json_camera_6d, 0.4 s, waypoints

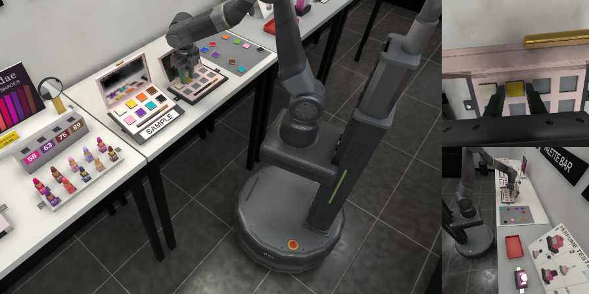R -134 -274 1299, -1 64 77, 65 -58 49, 35. Camera 1708, 1 -64 -77
{"arm": {"position": [-0.134, -0.274, 1.299], "rotation": [-0.759, -0.505, 0.412, 0.651, -0.579, 0.490], "gripper": 0.035}}

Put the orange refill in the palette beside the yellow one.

{"arm": {"position": [-0.109, -0.321, 1.291], "rotation": [-0.777, -0.485, 0.401, 0.629, -0.589, 0.507], "gripper": 0.041}}
